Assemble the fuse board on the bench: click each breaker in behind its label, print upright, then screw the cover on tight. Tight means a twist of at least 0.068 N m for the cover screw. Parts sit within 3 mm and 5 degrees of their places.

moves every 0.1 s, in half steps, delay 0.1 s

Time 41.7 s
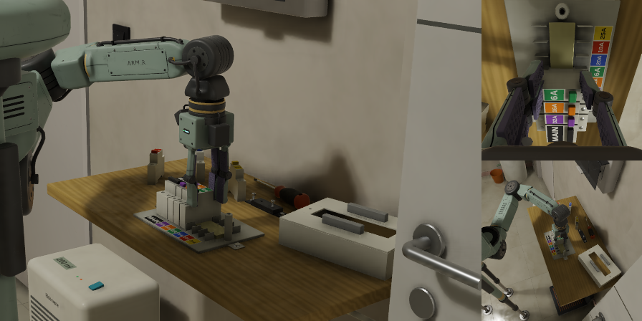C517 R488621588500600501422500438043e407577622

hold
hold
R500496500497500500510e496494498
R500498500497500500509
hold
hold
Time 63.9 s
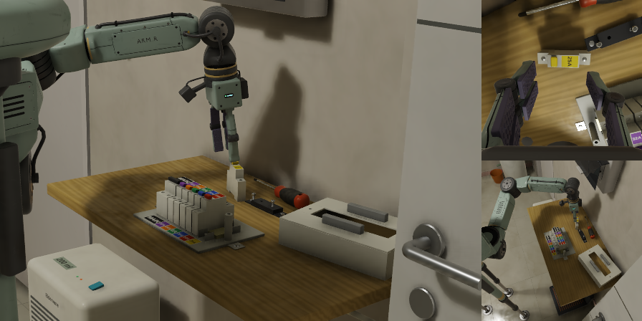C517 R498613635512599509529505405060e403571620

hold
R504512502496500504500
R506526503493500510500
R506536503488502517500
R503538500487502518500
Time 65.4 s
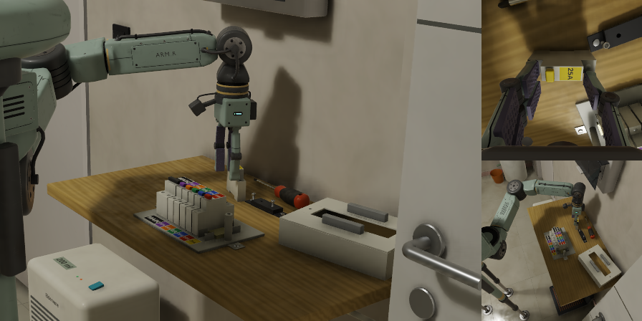C517 R499623636500600500529500404049e410575621

hold
hold
hold
hold
hold
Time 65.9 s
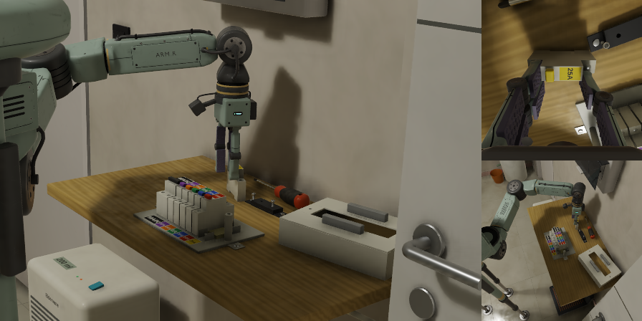C517 R499623636500600500529500404043e410575621

hold
hold
R500484500504500493500
R501466501510500487500
R501436501519500476500
R503414497523496469500e444466485
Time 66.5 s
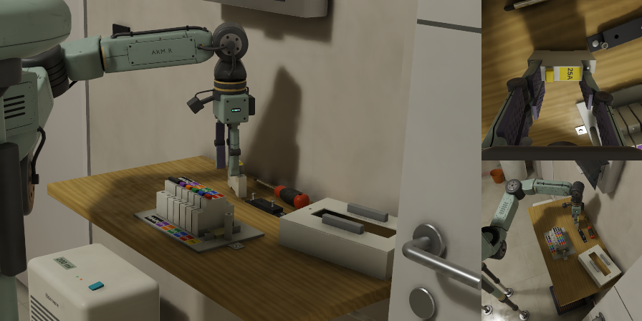C517 R499620636504600504529502404043e408573621

R502412476510474479500e468454481
R501428452490452496500e506448480
R500464436477438511500e534454484
R500486428473428518500e548476493
R499496424477422516500e544492500
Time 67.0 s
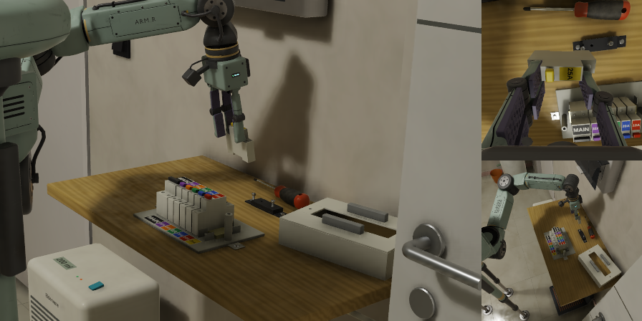C517 R499601627512599510557501418043e404562616

R500500422484418512500e530484494
R500500419491416508500e518490496
R499500418496416504500e511496497
R499500421497416500500e508502500
R499500421499416499500e513506502
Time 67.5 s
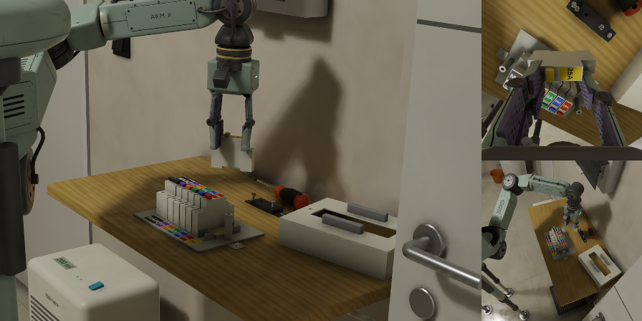C517 R499601606499600500598501479043e411559615

R500500419500416500500e517500500
R502500418500418500500e523500500
R499504409500428500500e524490493
R499516409497446500500e519478488
R497548439497470500500
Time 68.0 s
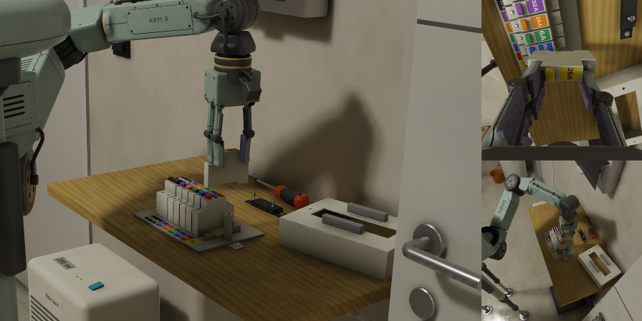C517 R499602583500600501586500550043e416558615

R495574477
R494572500499498499500
R497546506
R497520503500500500500
hold
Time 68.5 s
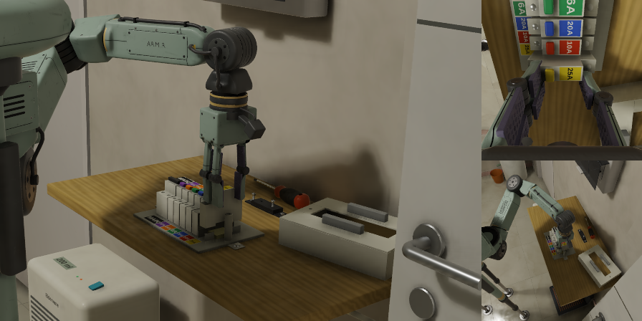C517 R498616576500600499579500562043e417561616

hold
hold
R500502500
R499506501
R499510501
R500514500
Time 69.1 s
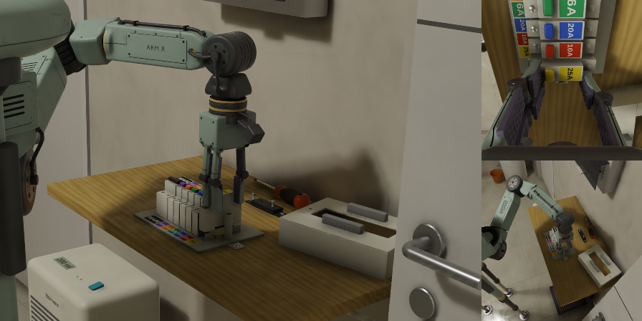C517 R498618576500600500579500562043e417562617

R500514500
R500514500
hold
R500502500
hold
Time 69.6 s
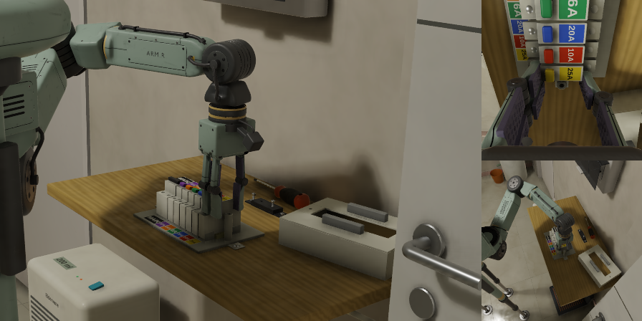C517 R498621576500600500579500562043e417563617

hold
R500510500
R500518500
R500526500
R501530501
R501532501
R500528500
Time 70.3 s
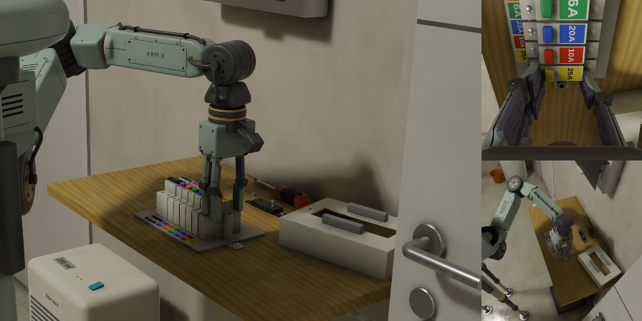C517 R498621576500600500579500562043e417563617

R500520500
R500512500
R500504500
R500496500
R501494499
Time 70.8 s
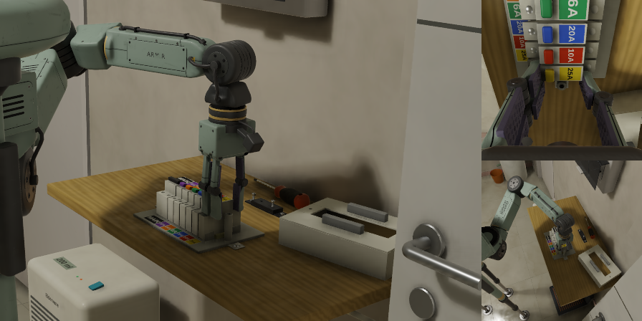C517 R498621576500600500579500562043e417563617

Re499492496
hold
R500494500500500500500
R500496500500500500510
R500496500500500500509
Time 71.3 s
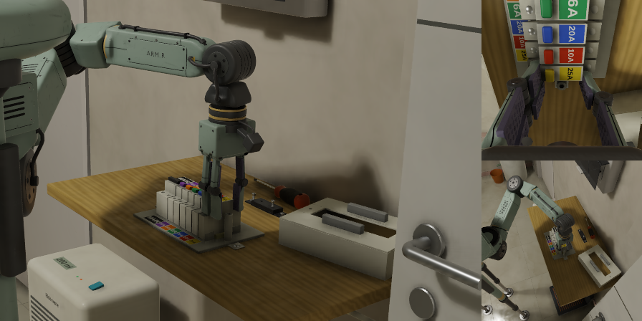C517 R498621576500600500579500562043e417562617

hold
R500502500
hold
hold
hold
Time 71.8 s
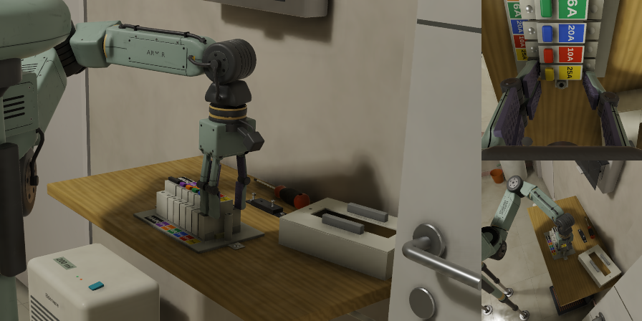C517 R498621576500600500579500562052e417562617

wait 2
R500480500500500500540
R506458500500500500540
R528448498500498500540
R558452494500496500540e560494490
R586468492500492500539e591510491
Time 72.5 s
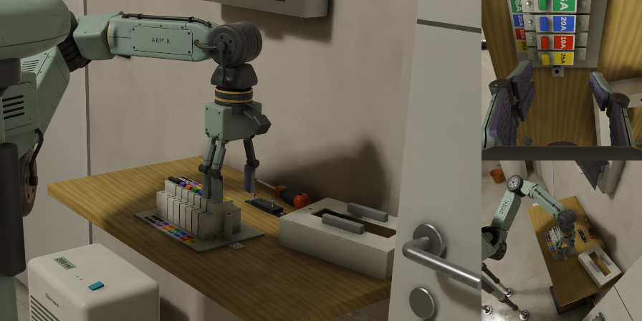C517 R502612576500600500578500563071e419560615

R603490490500488500500
R612500490500486500500
R613502488501486499500
R613502488501486499500
R613502488501486499500
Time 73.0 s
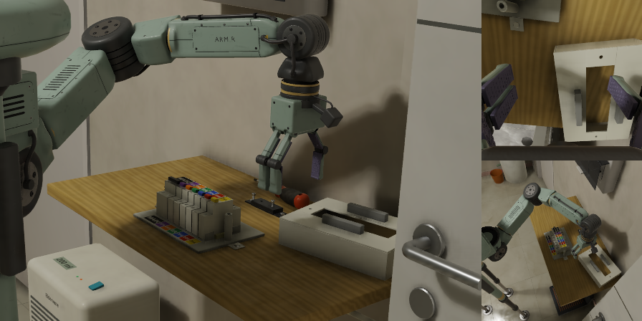C517 R530609573499600500571501571106e445561609

R608508491501488499500e586510448
R595516492500490497500e575512451
R562522496502494496500
R535526499
R514518500
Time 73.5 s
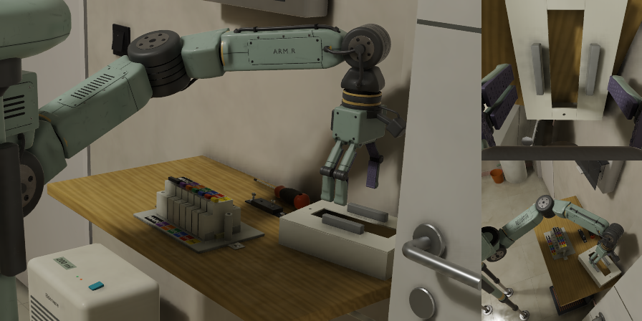C517 R553612571499600500564501577106e467565597

hold
hold
R499500501500500500500
R501504501
R500520500
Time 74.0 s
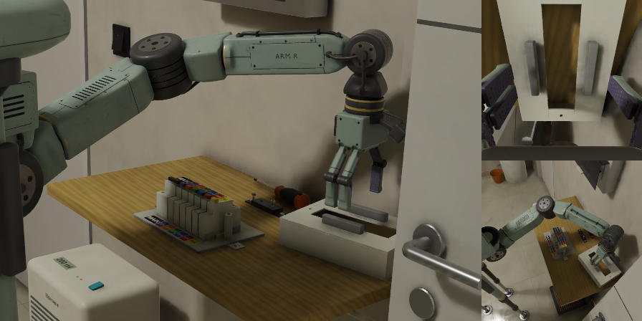C517 R554614571500600500564500577106e468566597

R497538500
R499542501
R500532500
R499518499
R500506500
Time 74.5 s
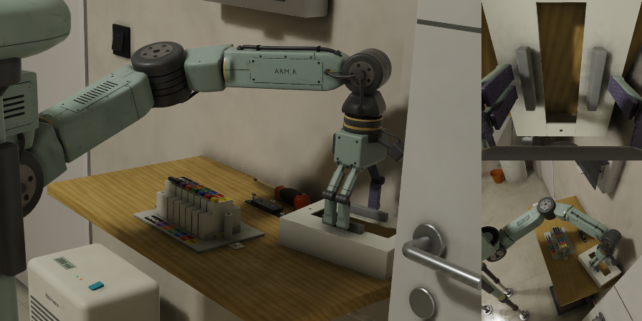C517 R553622571500600500564500577106e468570599

hold
R500500500500500500472
hold
hold
hold
hold
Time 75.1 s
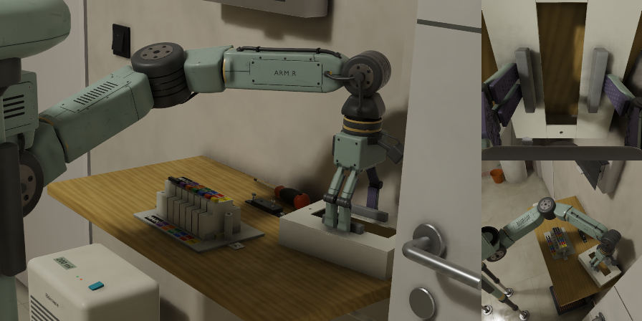C517 R553623571500600500564500577092e468570599

hold
hold
hold
hold
hold
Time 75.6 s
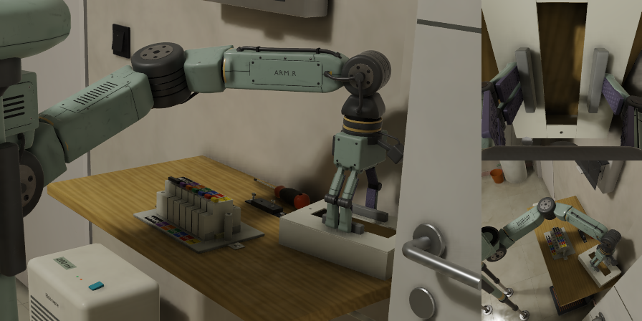C517 R553623571500600500564500577089e468570599

R500482500
R500458500e499476490
R500428500e499462482
R496408501
R470412509500502500500
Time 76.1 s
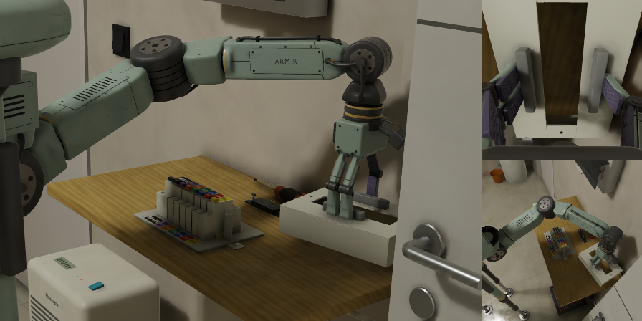C517 R553615571500600500564500577089e468566597

R439432520500504500500
R412462529500508500500e421472545
R396484533500510500500e404480553
R390498533499512501500e398492553
R389502534500512503500e397500549
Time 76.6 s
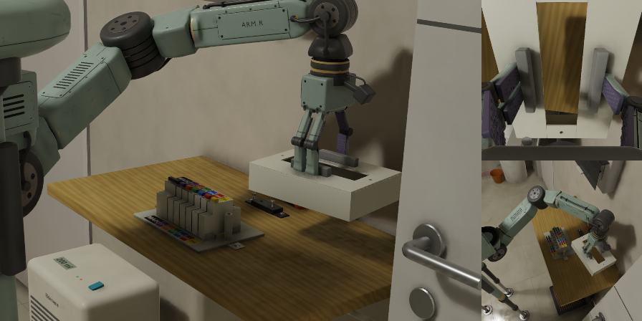C517 R536600576501600500568499573089e452558604

R390502536500510503500e399504542
R390500536499510501500e396508536
R389500534499510501500e395512529
R389502534500512503500e392516523
R390504536500510503500e394520516
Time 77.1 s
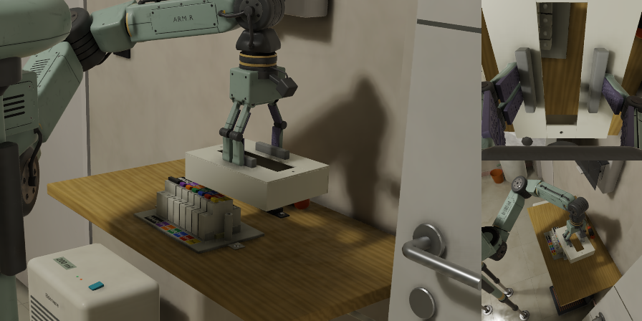C517 R507600585501600500575499566089e423559615

R396512533e395526512
R425542522499502501500e423536512
R462570512e457540513
R487568504
R496546501
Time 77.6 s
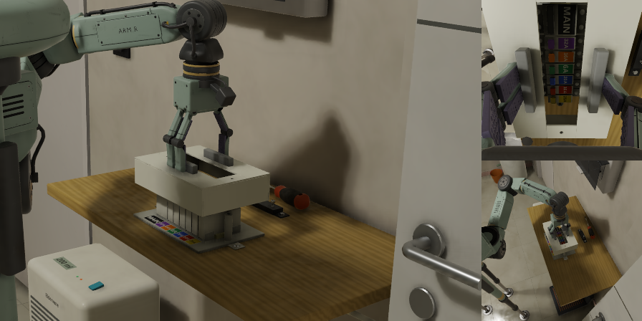C517 R485608592501600500579499562089e401567618

R499520499
hold
R500500500
hold
hold
R499502501
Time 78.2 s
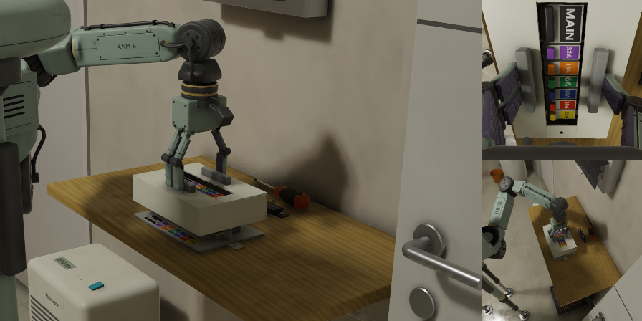C517 R485615592500600500578500562089e400570619

R499504501
R500508500
R500510500
R500510500
R500510500
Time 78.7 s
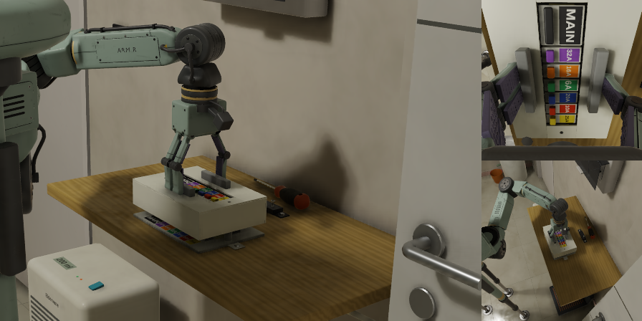C517 R485617593500600500579500562089e400571620

hold
hold
hold
R500508500
R499518499499500501500
R499518499
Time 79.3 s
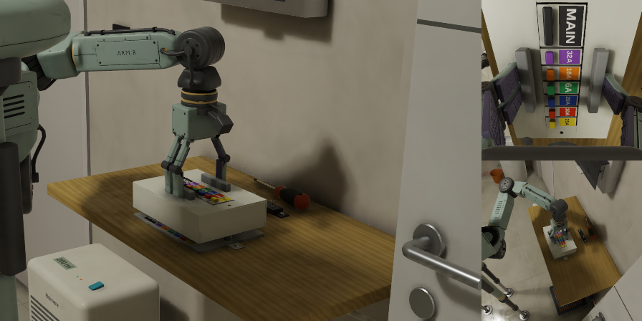C517 R485618592500600500579500562089e400572620

R500510500
R500504500
hold
hold
R500500500499500499510
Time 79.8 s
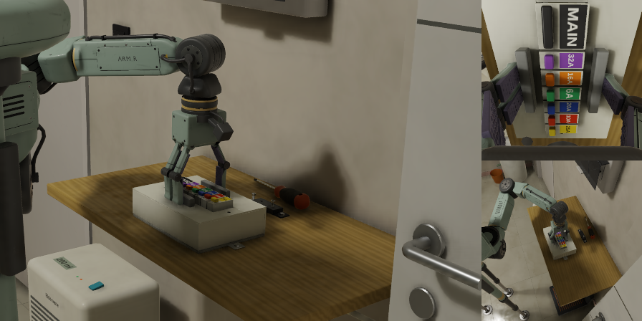C517 R485621592500600500579500562089e400573620

hold
R500498500
hold
hold
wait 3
R500480500500500500460
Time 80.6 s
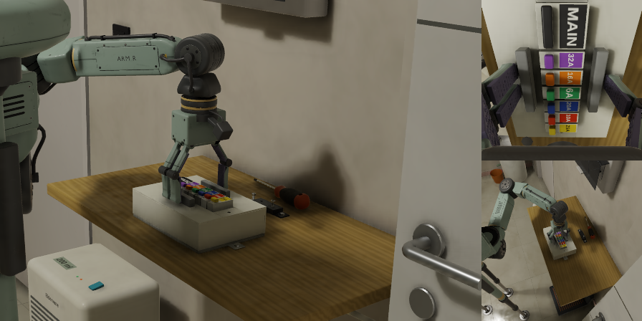C517 R485621592500600499578500562099e400574620

R501460501500504500460
R514448509500522500460
R531450518500542500460
R541468522500560500460e545502504
R542488524500572500460e540496501
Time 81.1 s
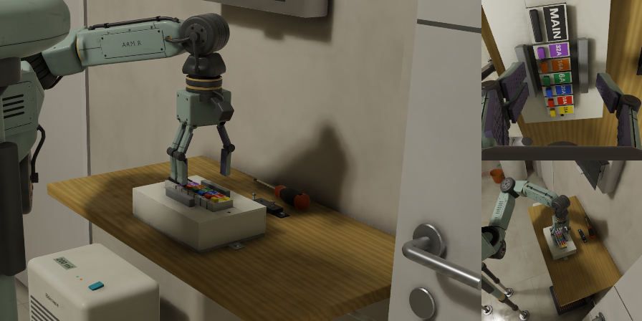C517 R488611594500600499588500548077e404572620

R542498524501580499460e535494499
R542500524501582499465e538506502
R542500524501582499500e534496498
R542500524501582499500e533494496
R540500525501580499500e537508501
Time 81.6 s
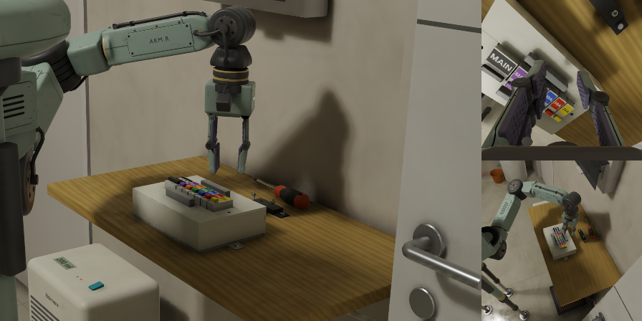C517 R499610601500600499598500479032e414571620

R540502525501580499500e534502498
R543502525504582496500e528492495
R542500524507580493500e523502498
R540500525513580490500e518512502
R540504525517580489500e514518503
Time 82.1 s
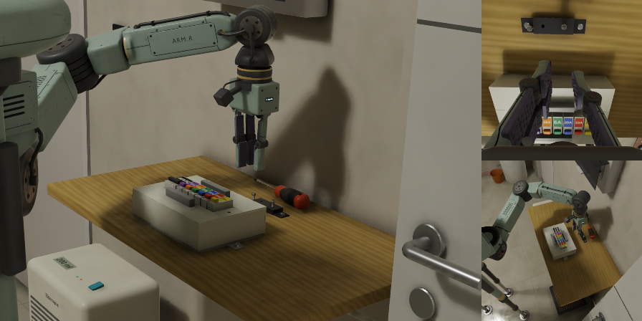C517 R510609607502600501557500418024e423571620

R542508524519580491500e511518503
R542518524516576493500e517522503
R532544519501554507500e532530502
R520568512488528520500e547536500
R510564504485512519500e540528498
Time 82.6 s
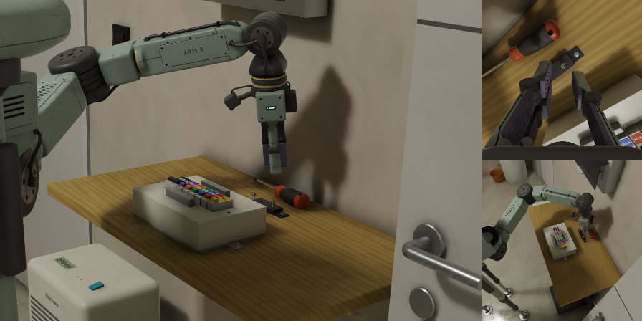C517 R521614614510599508495508400024e428577620

R501540501491504511500
R499518499
R499506499
hold
hold
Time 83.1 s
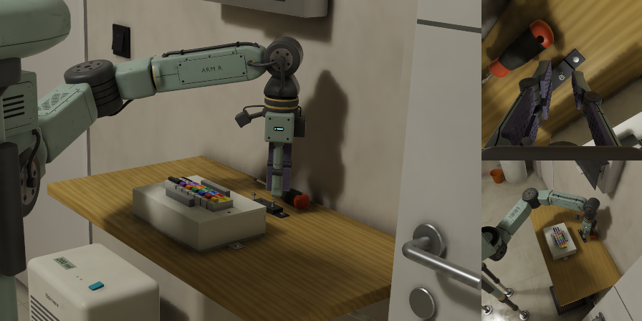C517 R522624614500600500488500401024e434582620

hold
hold
R500514500
R500526500499500501500
R500528500
R500520500
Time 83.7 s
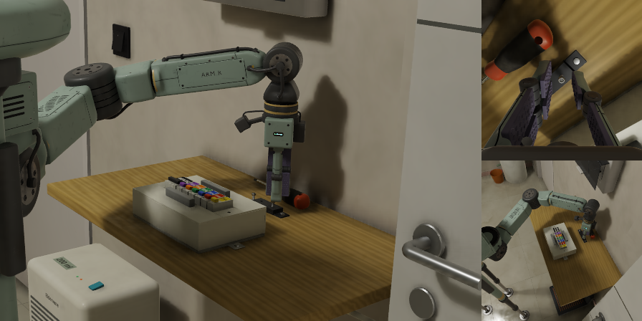C517 R522628614500600499489499401024e433584621

R499510499
hold
R500500500
R500500500500500500476
hold
hold
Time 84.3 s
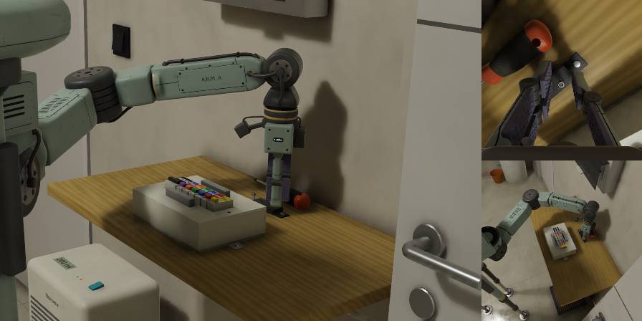C517 R522630614500600499489499401024e433585621

hold
hold
hold
hold
hold
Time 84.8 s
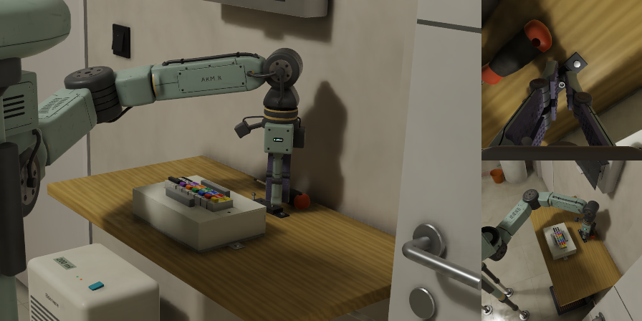C517 R522630614500600499489499401008e433585621

hold
hold
R500488500
R500474500
R500456500503502497500
